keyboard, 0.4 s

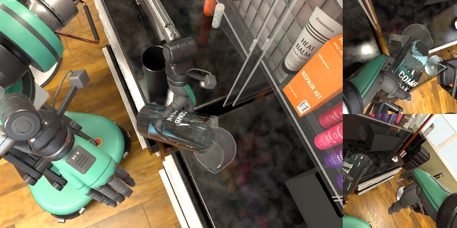R -125 645 85, 0 100 0, 81 0 -59, 96, tips 15 -12 123, 21 106 124, 4 106 125, -13 107 122, -28 104 102. L 6 854 229, -45 51 -74, -58 -79 -19, 96, tips 14 13 122, 20 -103 125, 4 -95 126, -13 -95 122, -28 -95 107. Camera 1030, 1 96 29, 100 -1 0

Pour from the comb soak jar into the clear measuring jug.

L> r4 i2 j4 x17 little 0 2 1
